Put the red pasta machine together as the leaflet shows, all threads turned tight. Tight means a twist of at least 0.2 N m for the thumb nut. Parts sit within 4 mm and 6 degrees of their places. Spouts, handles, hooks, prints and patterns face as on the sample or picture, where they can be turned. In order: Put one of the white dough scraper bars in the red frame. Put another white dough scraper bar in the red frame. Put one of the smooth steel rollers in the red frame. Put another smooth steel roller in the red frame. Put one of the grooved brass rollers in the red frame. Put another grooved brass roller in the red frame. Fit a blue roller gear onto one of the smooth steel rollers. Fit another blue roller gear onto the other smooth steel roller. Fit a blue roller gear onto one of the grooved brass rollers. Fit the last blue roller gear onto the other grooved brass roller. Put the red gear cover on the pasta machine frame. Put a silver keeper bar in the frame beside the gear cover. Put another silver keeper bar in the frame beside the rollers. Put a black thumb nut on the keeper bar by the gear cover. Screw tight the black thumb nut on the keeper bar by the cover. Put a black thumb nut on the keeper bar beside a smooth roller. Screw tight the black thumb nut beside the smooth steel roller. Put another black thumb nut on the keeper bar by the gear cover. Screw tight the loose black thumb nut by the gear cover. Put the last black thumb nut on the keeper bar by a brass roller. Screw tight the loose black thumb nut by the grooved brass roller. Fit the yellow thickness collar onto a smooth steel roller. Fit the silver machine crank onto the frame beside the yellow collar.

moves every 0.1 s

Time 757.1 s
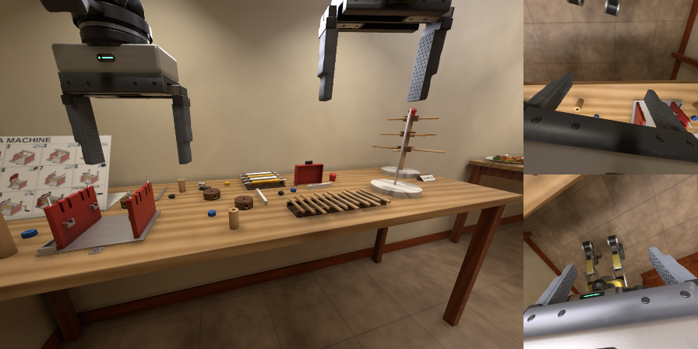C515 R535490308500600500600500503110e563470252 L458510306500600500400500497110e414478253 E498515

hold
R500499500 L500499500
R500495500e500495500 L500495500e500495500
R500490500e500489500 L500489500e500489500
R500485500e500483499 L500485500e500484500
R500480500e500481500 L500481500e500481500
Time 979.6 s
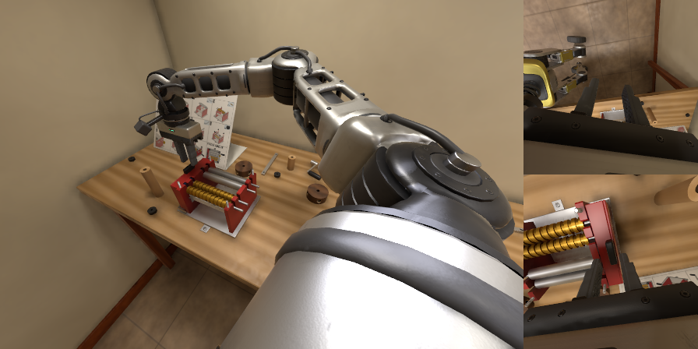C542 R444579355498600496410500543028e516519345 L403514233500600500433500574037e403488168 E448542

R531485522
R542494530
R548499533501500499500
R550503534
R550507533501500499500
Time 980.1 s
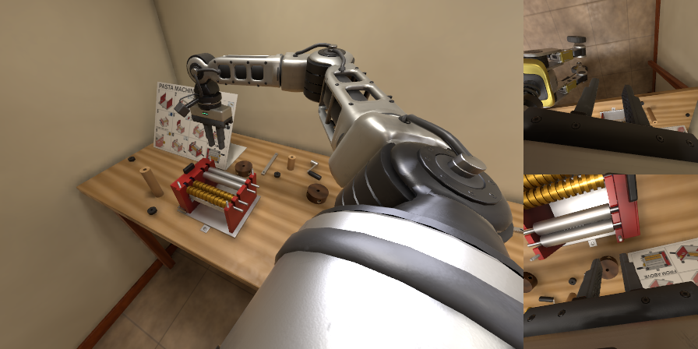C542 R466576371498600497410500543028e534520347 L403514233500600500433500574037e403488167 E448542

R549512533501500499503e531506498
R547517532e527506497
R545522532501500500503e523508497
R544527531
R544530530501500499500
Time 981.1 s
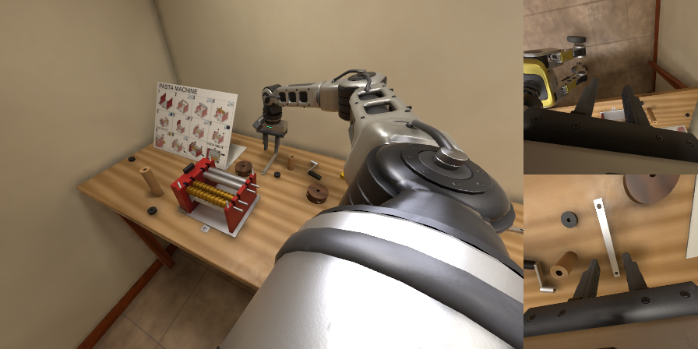C542 R509602400500600499409500542035e551529345 L403514233500600500433500574037e403488167 E448542

R501515501
R499506500
hold
hold
hold
R500506501
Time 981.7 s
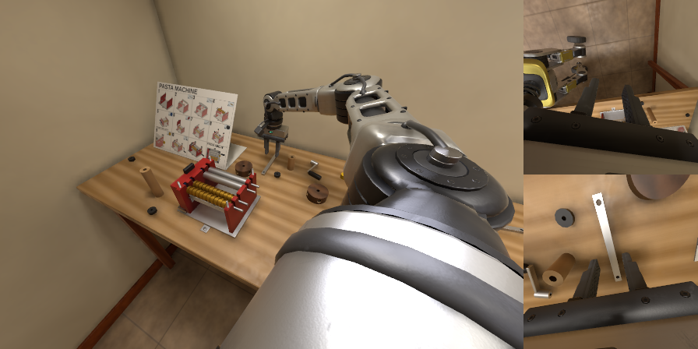C542 R510606401500600500409500542035e551531345 L403514233500600500433500574037e403488167 E448542

R500513501
R499519501
R499521501
R500518501
R500513500
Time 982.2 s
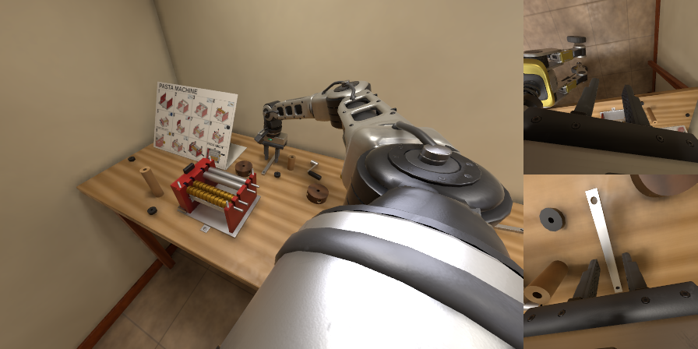C542 R510614401500600500409500542035e547534346 L403514233500600500433500574037e403488167 E448542

R500507499
hold
R500500500
R500500500500499500464
hold
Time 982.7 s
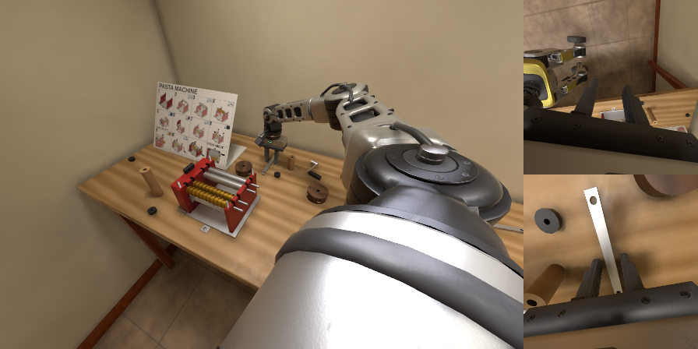C542 R510617401500600500409500542030e547535346 L403514233500600500433500574037e403488167 E448542

hold
hold
R500499500
R500494501
R500488501
R499481500
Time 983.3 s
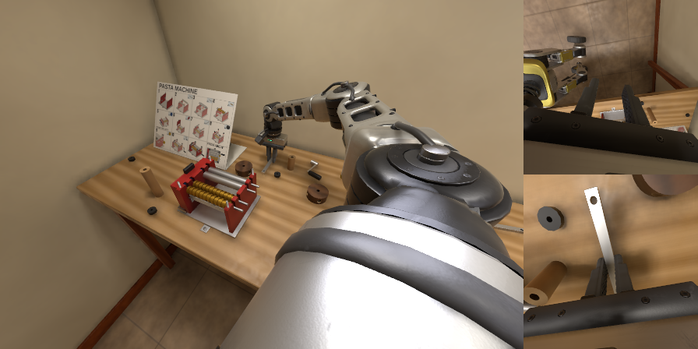C542 R510614401500600500409500542013e548534346 L403514233500600500433500574037e403488167 E448542

R500476499
R501471500
R500471500e507488499
R500477500
R500485500
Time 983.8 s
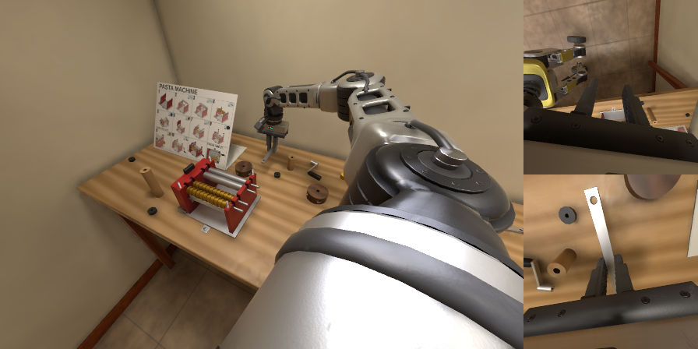C542 R510601401500600500409500542013e551529345 L403514233500600500433500574037e403488167 E448542

R500493500
hold
hold
R497491497
R493480494
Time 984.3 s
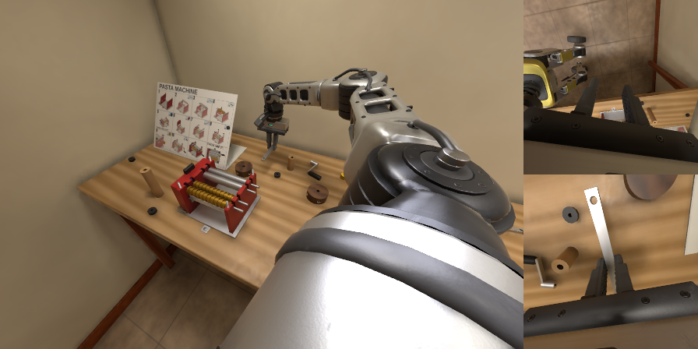C542 R509598401500600500409500542013e552528344 L403514233500600500433500574037e403488167 E448542

R488466491
R483456486500501500500
R474454480
R466460473
R458473468
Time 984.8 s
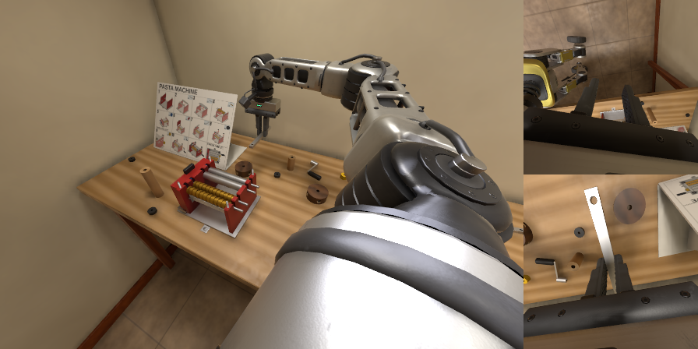C542 R498577392500600500409500542013e552523344 L403514233500600500433500574037e403488167 E448542

R454486464e483489503
R452495461
R451498461
R451500461
R451500462
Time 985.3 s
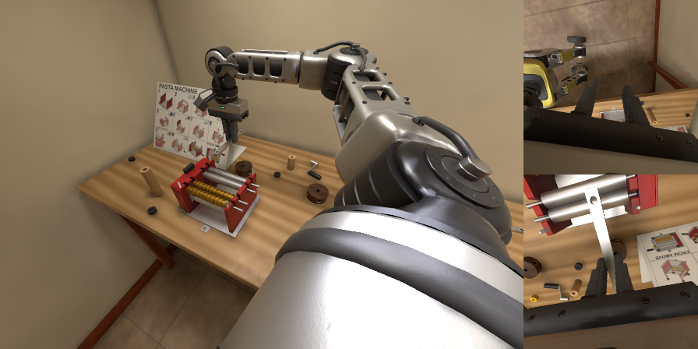C542 R472573371500600500409500542013e540519346 L403514233500600500433500574037e403488167 E448542

R451500462
R454501463
R463505470
R474511479e477499498
R486516490
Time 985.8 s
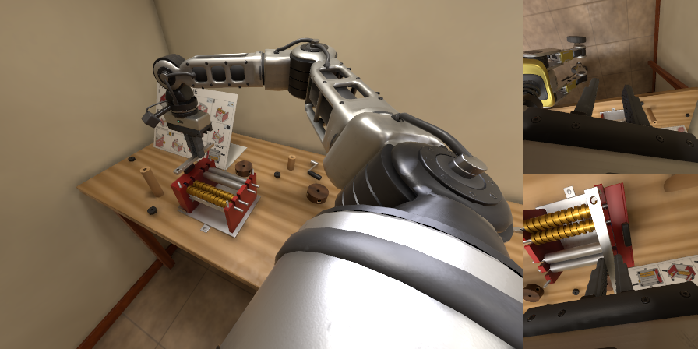C542 R451575354500600500409500542013e522517346 L403514233500600500433500574037e403488167 E448542

R495516497
R500511500
hold
hold
hold
R500501500
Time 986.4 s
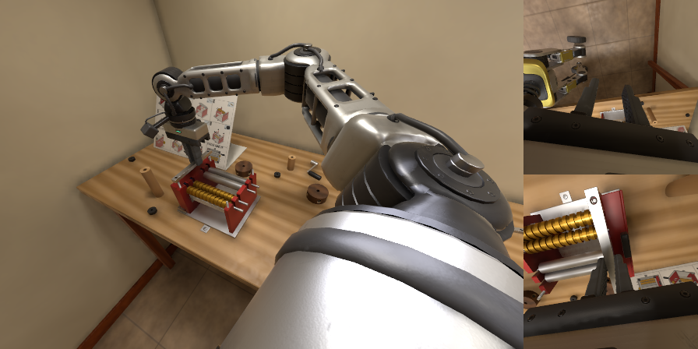C542 R449580353500600500409500542013e521519346 L403514233500600500433500574037e403488167 E448542

R500503500
R500505500
R500505500
R500505500
R500506500
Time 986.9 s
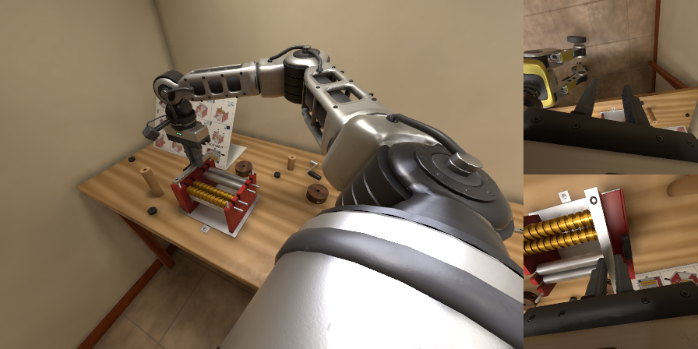C542 R449582353500600500410500543013e521520346 L403514233500600500433500574037e403488167 E448542

R500508500
R500506500
R499504500
R499505500
R499505500
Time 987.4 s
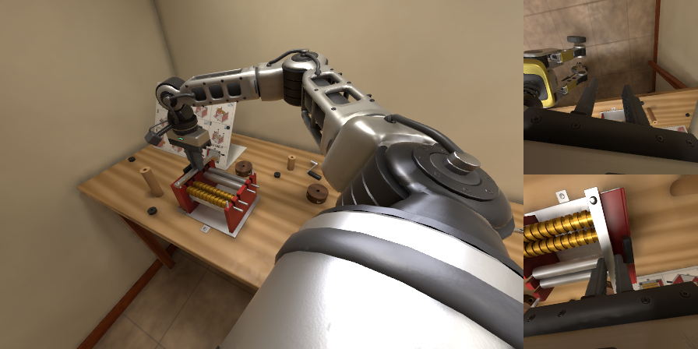C542 R449585353500600500410500543013e520521346 L403514233500600500433500574037e403488167 E448542

R500505500
R500504500
R500503501
hold
hold
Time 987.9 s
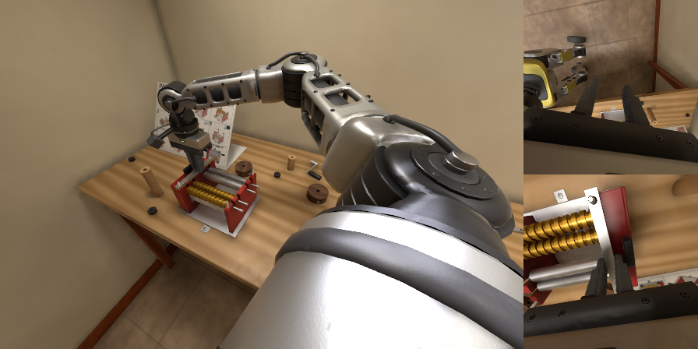C542 R449587353500600500410500543013e520522347 L403514233500600500433500574037e403488167 E448542

R499500500500500500510
R499500500500500500507
hold
hold
hold
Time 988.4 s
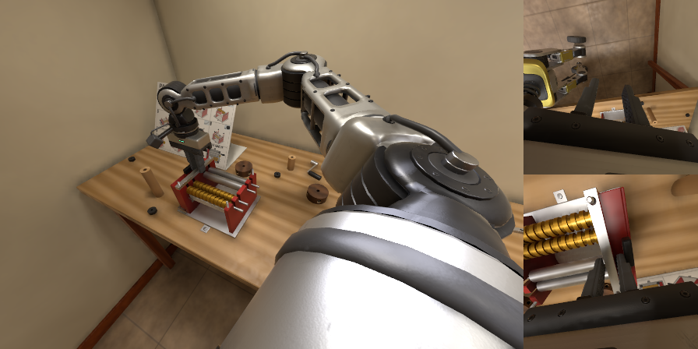C542 R449587353500600500410500543020e520522346 L403514233500600500433500574037e403488167 E448542

R500494500
R500485500
R503477502
R508472505
R520477512
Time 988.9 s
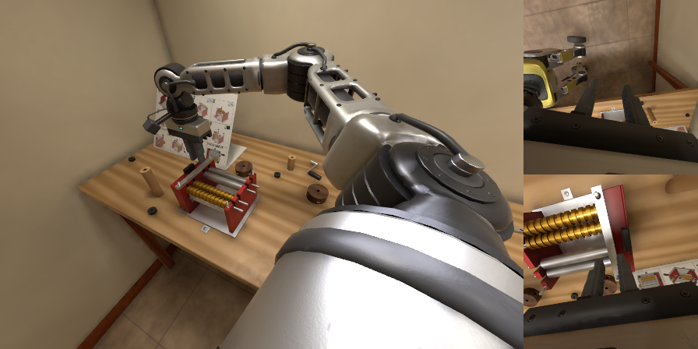C542 R452577355500600500409500543020e522519346 L403514233500600500433500574037e403488167 E448542

R533487520
R543498527
R547504530500500500508
R548511530
R547517529500500500506e537507495
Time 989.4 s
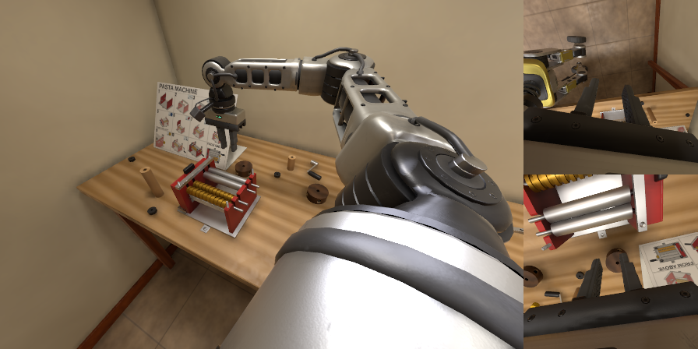C542 R473577368500600500410500543028e542521346 L403514233500600500433500574037e403488167 E448542

R544520528
R539520525
R530517519
R520512513
R511506507
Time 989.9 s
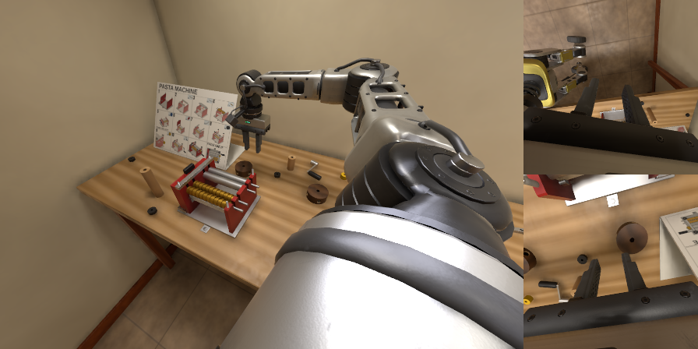C542 R492587380500600500410500543034e554525344 L403514233500600500433500574037e403488167 E448542

R504502502500500500503
hold
hold
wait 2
B498500500
B491500498
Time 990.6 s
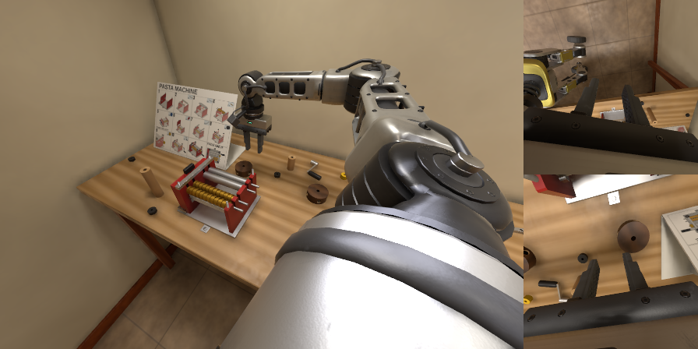C542 R492587380499600500410500543037e554525344 L403514233500600500433500574037e403488167 E448542

B480500495
B467500492
B455501489
B445501486
B439501485
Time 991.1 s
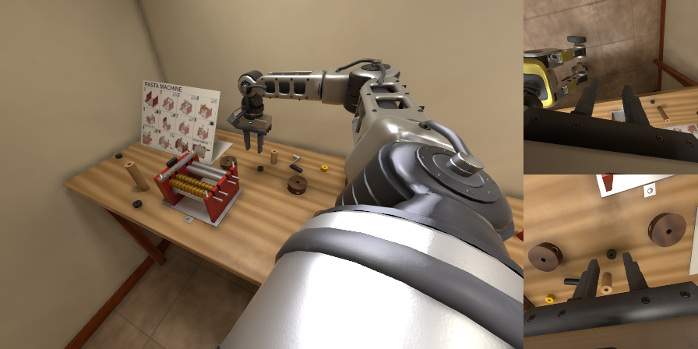C542 R492587380500600500410500543037e554525344 L403514233500600500433500574037e404488167 E448542

B436501485
B437501485
B439501485
B444500486
B452500488
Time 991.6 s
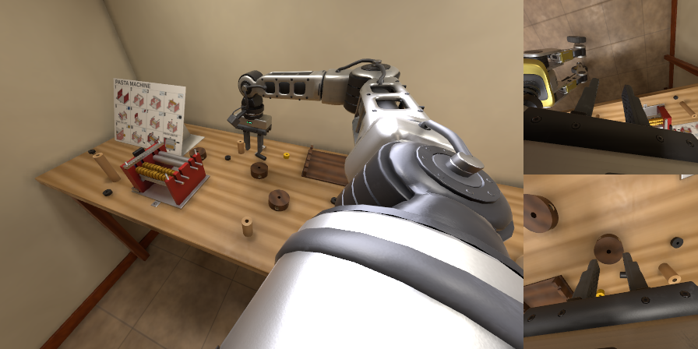C542 R492587380499600500409499543037e554525344 L403514233500600500433500574037e403488168 E448542

B462500490
B474501493
B487500497
B497500495
B501500484
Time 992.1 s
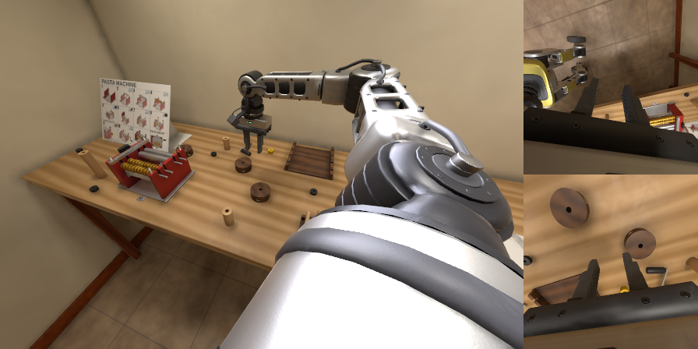C542 R492587380499600500409499542037e554525344 L403514233500600500433500574037e403488167 E448542

B501500468
R502500500500501500500 B500500454
R503500501 L502499501 B499500442
B499500434
L500500501 B500500430
